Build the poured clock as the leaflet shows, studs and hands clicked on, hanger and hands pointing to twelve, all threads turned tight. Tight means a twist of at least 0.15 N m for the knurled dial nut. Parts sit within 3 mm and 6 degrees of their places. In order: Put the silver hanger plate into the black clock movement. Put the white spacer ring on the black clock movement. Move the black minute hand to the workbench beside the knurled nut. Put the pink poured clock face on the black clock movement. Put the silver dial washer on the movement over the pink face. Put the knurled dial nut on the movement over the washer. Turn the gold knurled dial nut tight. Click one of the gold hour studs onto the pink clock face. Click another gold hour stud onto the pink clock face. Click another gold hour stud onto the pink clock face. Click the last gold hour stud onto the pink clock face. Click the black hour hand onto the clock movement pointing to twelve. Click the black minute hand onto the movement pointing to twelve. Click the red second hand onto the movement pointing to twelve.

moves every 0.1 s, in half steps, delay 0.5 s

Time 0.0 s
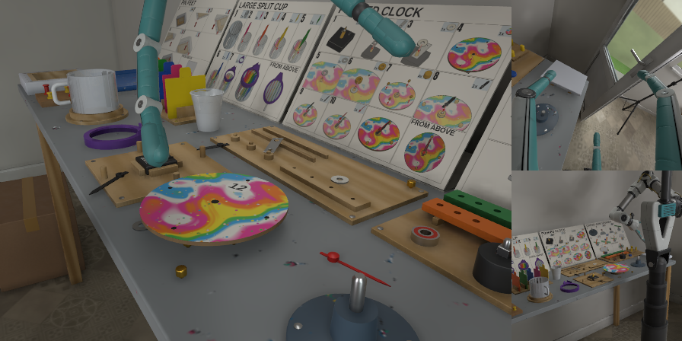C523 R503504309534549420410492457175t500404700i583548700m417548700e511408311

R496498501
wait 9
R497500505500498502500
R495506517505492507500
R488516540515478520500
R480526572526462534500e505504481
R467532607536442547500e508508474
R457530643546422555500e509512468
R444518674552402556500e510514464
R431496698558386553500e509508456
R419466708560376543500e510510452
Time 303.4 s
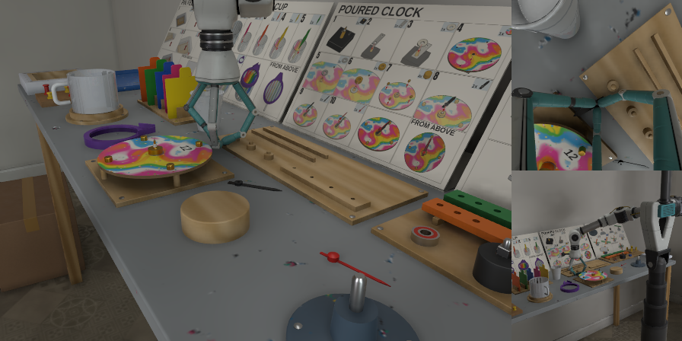C523 R486572444500600500581500441007t500491666i508505667m491506667e491467361

R480438479500616500500
R473446472498628500500
R466458467498632500500
R464468463498634500500
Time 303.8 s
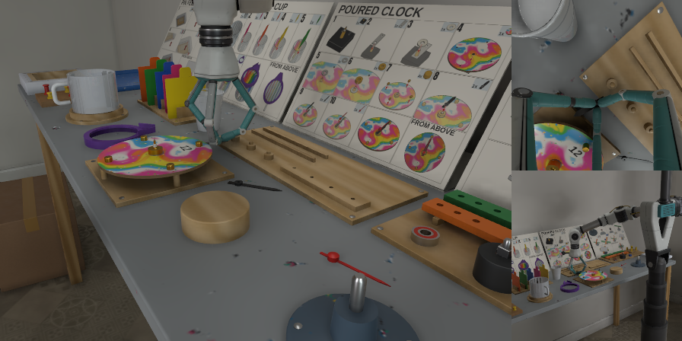C523 R486568444500600500573500431007t500491666i508505667m491506667e492463360

R461476462500634500500
R459482460500634500500e517468483
R459488460500634500500e514468486
R457492459498634500500
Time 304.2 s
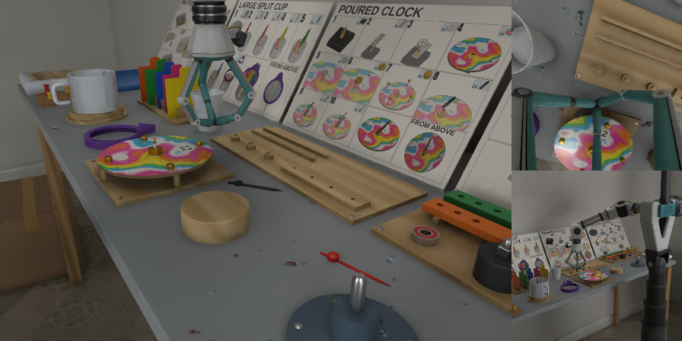C523 R482559440500600500518500402007t500491666i508505667m491506667e496456357

R459496458498634500500
R459496458498634500500
R458498456500634500500
R456500455500634500500
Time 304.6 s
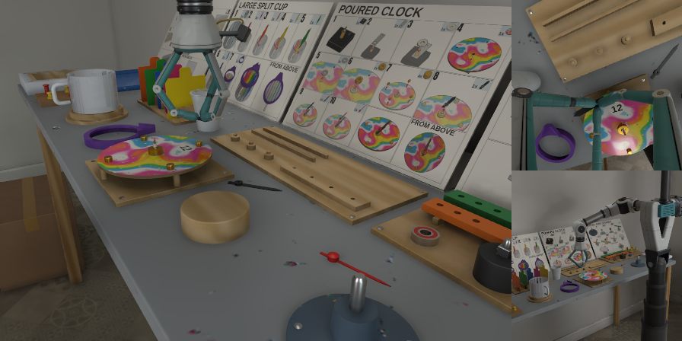C523 R477556434500600501450501413007t500491666i508505667m491506667e499450354

R452502453500634500500
R449502452500630500500
R452508453498610500500
R457514459498582502500
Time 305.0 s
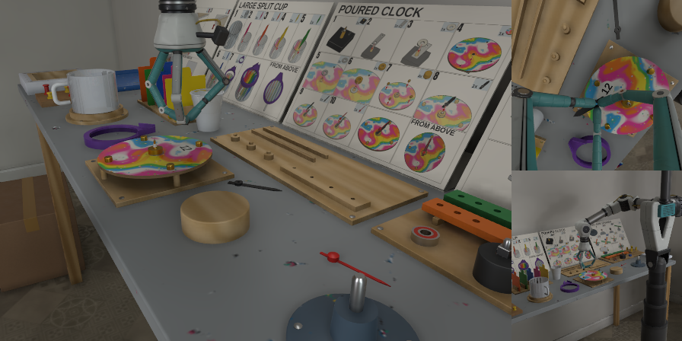C523 R471556429500600500409500458007t500491666i508505667m491506667e500447353

R471516470498550502500e500498500
R483516485e500502500
R493516493
R496514499
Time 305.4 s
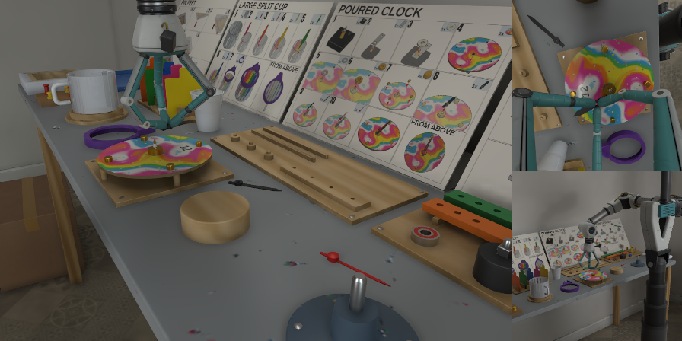C523 R464556421501600500406500533007t500491666i508505667m491506667e501443351

hold
hold
hold
hold
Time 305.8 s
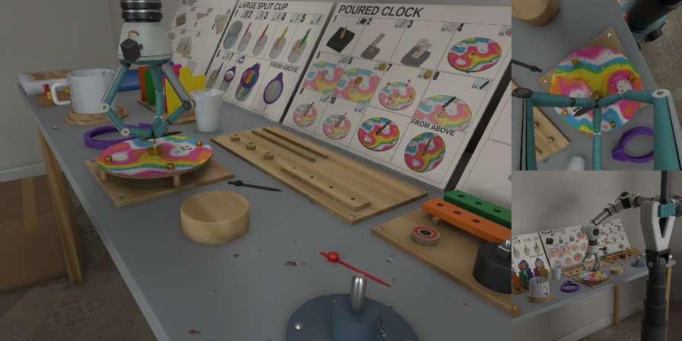C523 R460559417500600500415500552007t500491666i508505667m491506667e501443352

R496500501500502498500
R496502501502506498500
R496504499502510498500
R496504499
R496506499500506500500
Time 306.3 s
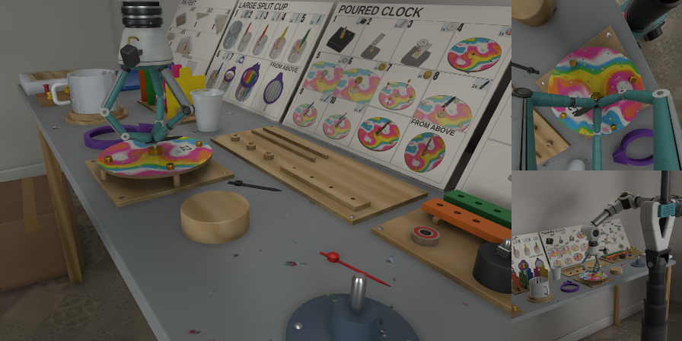C523 R460560417499600500415500552007t500491666i508505667m491506667e501444352

R496506501
R498508500
R498498500
hold
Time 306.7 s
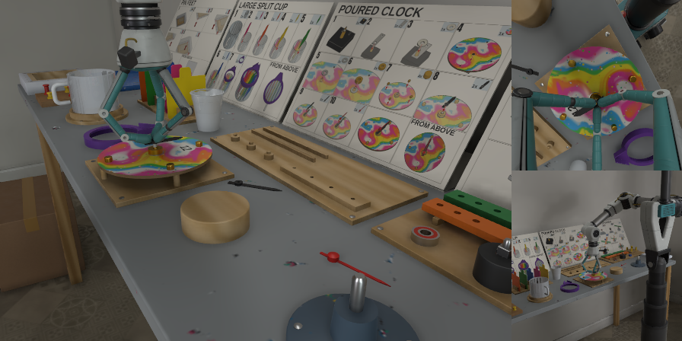C523 R460561417500600500417500556007t500491666i508505667m491506667e501444352

hold
hold
hold
hold
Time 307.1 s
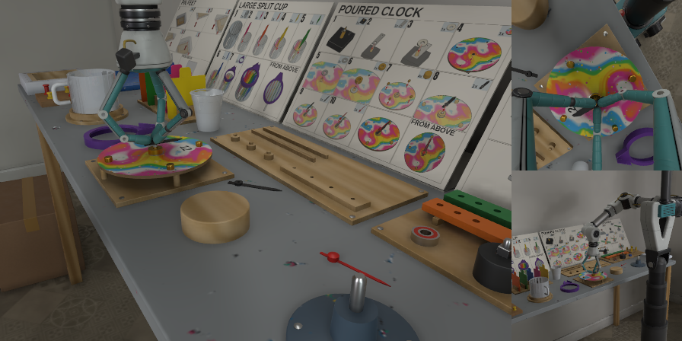C523 R460561417500600500418500557007t500491665i508505666m491506667e501444352

Rt500507497i490496495m511492492
hold
hold
hold
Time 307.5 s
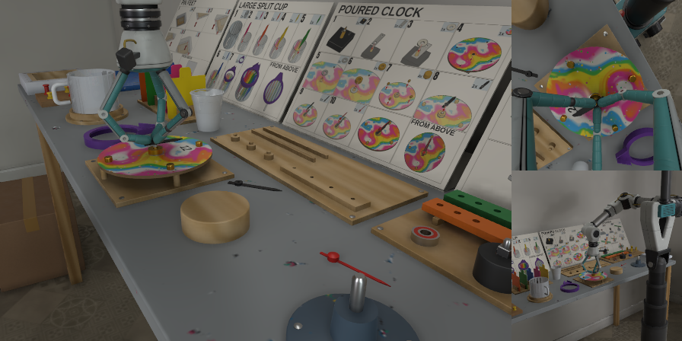C523 R460561417500600500418500557007t500491666i508505666m491506667e501444352

R498502500
R498504500
R498506500
R498508500
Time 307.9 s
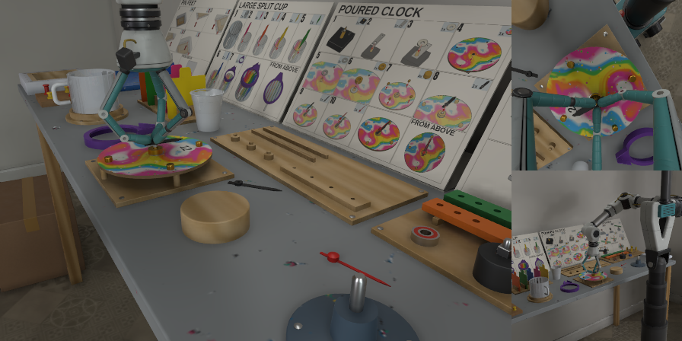C523 R460561417500600500418500557007t500491666i508505667m491506667e501444352

R498498500
hold
hold
hold
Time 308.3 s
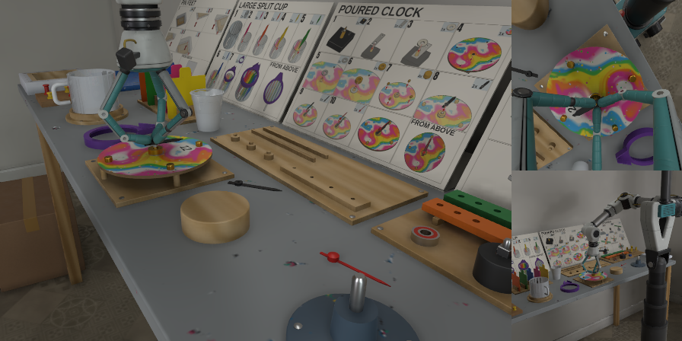C523 R460561417500600500418500557007t500491666i508505666m491506667e501444352

hold
hold
hold
R498498498500498500500
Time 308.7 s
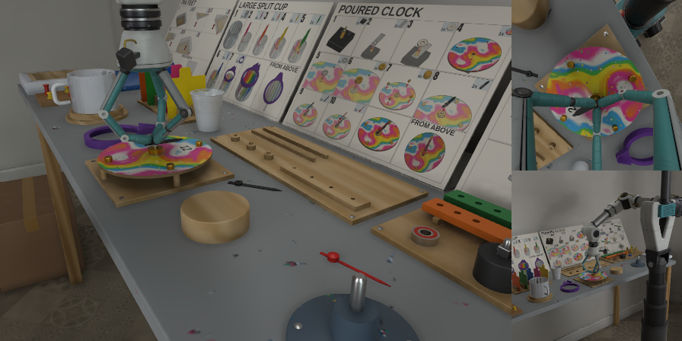C523 R460561417500600500418500557007t500491666i508505667m491506667e501444352

R498498498500494500500
R498500498
R496502501
R496504501
R496506501
hold
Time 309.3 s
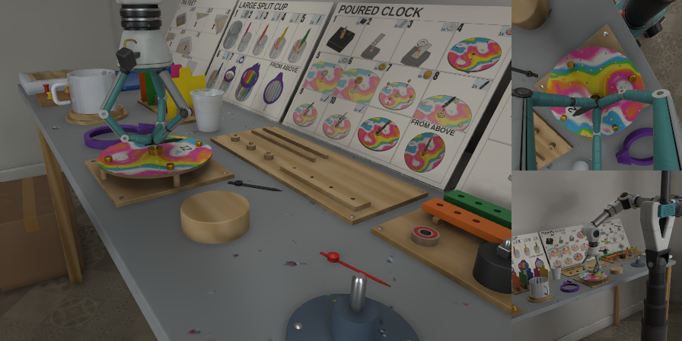C523 R460561417500600500417500556007t500491666i508505667m490505667e501444352

hold
hold
hold
R498500498500494498500
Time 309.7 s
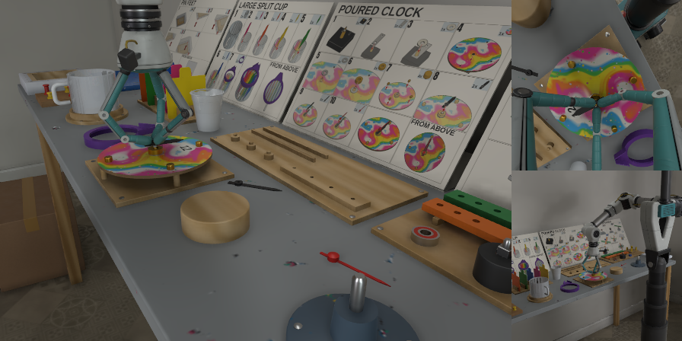C523 R460562417500600500416500554007t500491666i508505667m490505667e501444352

R500500498500490498500
Ri491495495m512494492
R500500498500494500500
hold
hold
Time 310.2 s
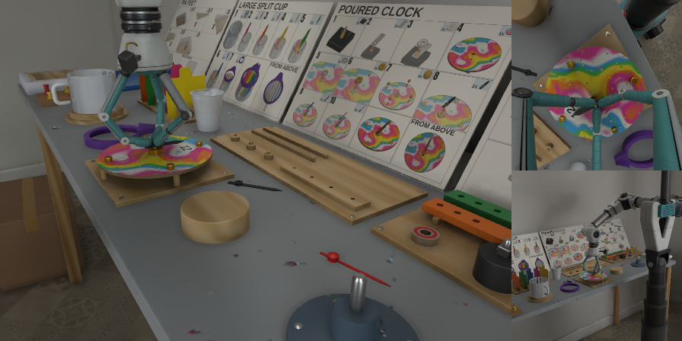C523 R460562417500600500416500554007t500491666i508505667m490505667e501445352

hold
hold
R498502498
R498506498
